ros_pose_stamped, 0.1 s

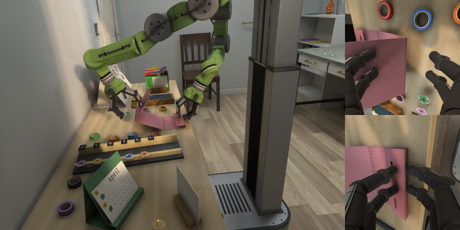R 293 -25 21, 53 1 -85, -85 -1 -53, 13, tips 19 -15 147, 18 15 147, -18 14 147, -18 -15 147. L 527 40 103, -46 0 -89, 89 1 -46, 84, tips 19 50 146, 18 -50 146, -18 -50 147, -18 49 147. Base. Camera 386 1067 503, -4 -92 -40, -100 7 -7
right_pose: {position: {x: 0.2930, y: -0.0248, z: 0.0212}, orientation: {x: -0.683, y: 0.676, z: -0.195, w: 0.197}}
right_gripper: {position: 0.0135}
right_thumb: {thumb_x: 0.0186, thumb_y: -0.0148, thumb_z: 0.1467}
right_index: {index_x: 0.0184, index_y: 0.0146, index_z: 0.1467}
right_middle: {middle_x: -0.0184, middle_y: 0.0144, middle_z: 0.1470}
right_ring: {ring_x: -0.0184, ring_y: -0.0146, ring_z: 0.1465}
left_pose: {position: {x: 0.5265, y: 0.0400, z: 0.1025}, orientation: {x: -0.684, y: -0.690, z: 0.166, w: 0.167}}
left_gripper: {position: 0.0836}
left_thumb: {thumb_x: 0.0185, thumb_y: 0.0497, thumb_z: 0.1465}
left_index: {index_x: 0.0184, index_y: -0.0499, index_z: 0.1464}
left_middle: {middle_x: -0.0184, middle_y: -0.0500, middle_z: 0.1466}
left_ring: {ring_x: -0.0184, ring_y: 0.0494, ring_z: 0.1465}
base: {forward: 0.0000, left: 0.0000, turn_left: 0.000}

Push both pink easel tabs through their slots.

right_pose: {position: {x: 0.2927, y: -0.0248, z: 0.0210}, orientation: {x: -0.683, y: 0.676, z: -0.195, w: 0.196}}
right_gripper: {position: 0.0130}
right_thumb: {thumb_x: 0.0186, thumb_y: -0.0144, thumb_z: 0.1471}
right_index: {index_x: 0.0184, index_y: 0.0149, index_z: 0.1469}
right_middle: {middle_x: -0.0184, middle_y: 0.0148, middle_z: 0.1469}
right_ring: {ring_x: -0.0184, ring_y: -0.0139, ring_z: 0.1465}
left_pose: {position: {x: 0.5103, y: 0.0398, z: 0.1076}, orientation: {x: -0.680, y: -0.686, z: 0.184, w: 0.184}}
left_gripper: {position: 0.0840}
left_index: {index_x: 0.0184, index_y: -0.0502, index_z: 0.1464}
left_middle: {middle_x: -0.0184, middle_y: -0.0505, middle_z: 0.1466}
left_ring: {ring_x: -0.0184, ring_y: 0.0495, ring_z: 0.1466}
base: {forward: 0.0001, left: 0.0000, turn_left: 0.000}
